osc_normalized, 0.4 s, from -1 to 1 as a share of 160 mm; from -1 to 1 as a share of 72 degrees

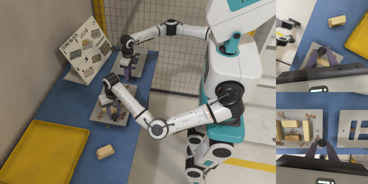R 562 -132 936, 1 0 -100, -16 -99 0, 37. L 568 182 936, 1 0 -100, 82 57 1, 37. Base. Camera 300 920 1942, 13 -67 -73, -98 -19 0

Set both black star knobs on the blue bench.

[-0.399, -0.227, -0.094, 0.001, -0.002, -0.605, 0.57, -0.397, 0.239, -0.095, -0.001, -0.001, -0.265, 1.00, 0.000, 0.000, 0.000]
